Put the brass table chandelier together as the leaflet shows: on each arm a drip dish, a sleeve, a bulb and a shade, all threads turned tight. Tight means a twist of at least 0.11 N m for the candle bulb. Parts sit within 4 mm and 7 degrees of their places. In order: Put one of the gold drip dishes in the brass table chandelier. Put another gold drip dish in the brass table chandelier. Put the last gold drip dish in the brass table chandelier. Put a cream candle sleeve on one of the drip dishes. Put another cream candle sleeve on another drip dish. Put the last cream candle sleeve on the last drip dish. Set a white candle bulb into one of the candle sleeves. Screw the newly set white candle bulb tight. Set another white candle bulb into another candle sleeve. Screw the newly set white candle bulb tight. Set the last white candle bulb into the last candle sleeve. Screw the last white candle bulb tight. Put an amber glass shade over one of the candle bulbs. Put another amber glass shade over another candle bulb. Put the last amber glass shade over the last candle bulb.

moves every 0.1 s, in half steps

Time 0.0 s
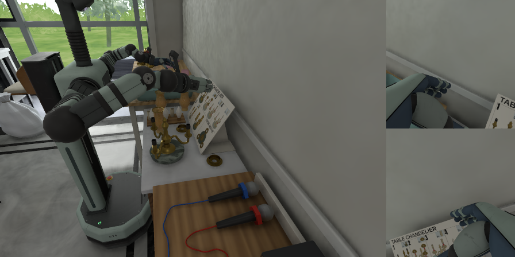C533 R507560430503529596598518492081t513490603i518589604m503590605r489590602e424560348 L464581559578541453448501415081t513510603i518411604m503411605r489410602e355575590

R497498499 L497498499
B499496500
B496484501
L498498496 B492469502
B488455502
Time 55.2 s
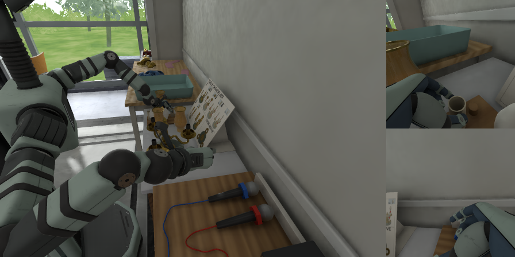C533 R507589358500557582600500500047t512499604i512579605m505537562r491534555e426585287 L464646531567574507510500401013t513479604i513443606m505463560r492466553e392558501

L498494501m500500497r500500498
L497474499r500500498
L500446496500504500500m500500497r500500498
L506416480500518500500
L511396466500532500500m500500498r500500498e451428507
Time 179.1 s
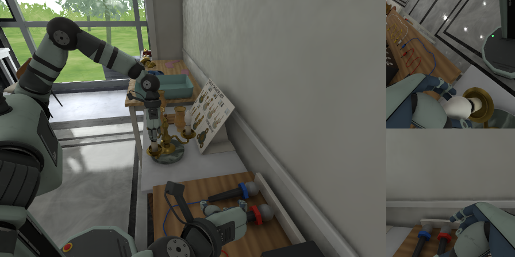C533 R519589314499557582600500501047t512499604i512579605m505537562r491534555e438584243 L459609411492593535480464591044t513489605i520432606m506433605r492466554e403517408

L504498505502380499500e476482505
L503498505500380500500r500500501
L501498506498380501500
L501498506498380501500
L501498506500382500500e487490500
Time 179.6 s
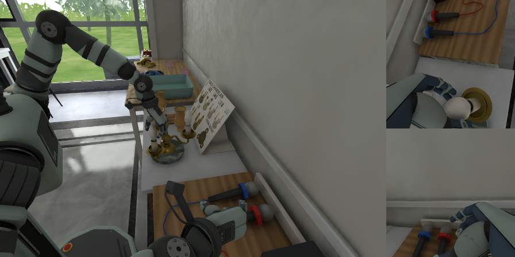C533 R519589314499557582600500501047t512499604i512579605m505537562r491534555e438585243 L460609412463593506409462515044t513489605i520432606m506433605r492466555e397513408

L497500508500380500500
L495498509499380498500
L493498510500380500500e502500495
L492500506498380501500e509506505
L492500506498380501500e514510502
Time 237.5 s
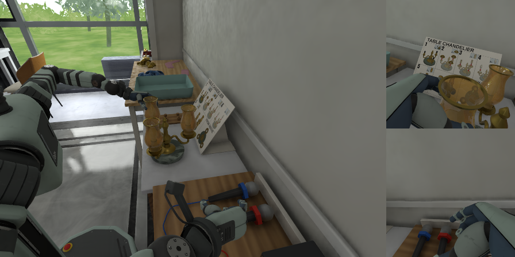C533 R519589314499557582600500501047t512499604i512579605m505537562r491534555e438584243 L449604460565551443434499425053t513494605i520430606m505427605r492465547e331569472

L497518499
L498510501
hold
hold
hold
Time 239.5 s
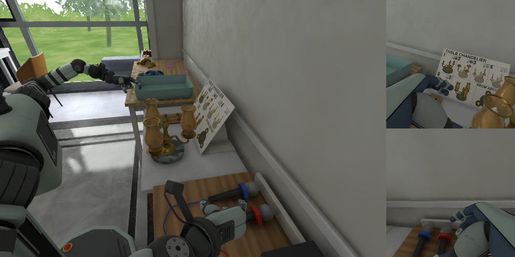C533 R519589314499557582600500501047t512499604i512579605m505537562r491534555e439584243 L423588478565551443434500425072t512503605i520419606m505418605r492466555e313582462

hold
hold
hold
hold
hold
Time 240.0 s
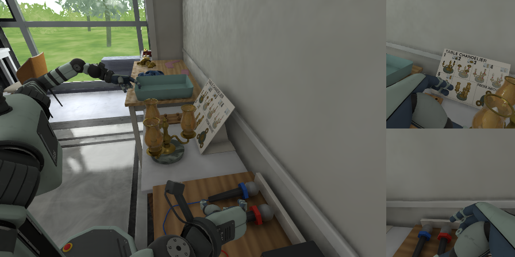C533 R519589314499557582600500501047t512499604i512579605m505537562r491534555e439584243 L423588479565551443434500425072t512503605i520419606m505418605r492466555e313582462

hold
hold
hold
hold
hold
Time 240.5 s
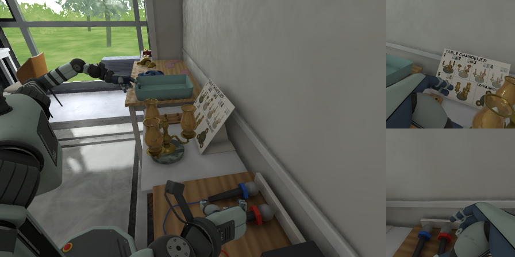C533 R519589314499557582600500501047t512499604i512579605m505537562r491534555e439584243 L423588479565551443434500425072t512503605i520419606m505418605r492466555e313582462

done
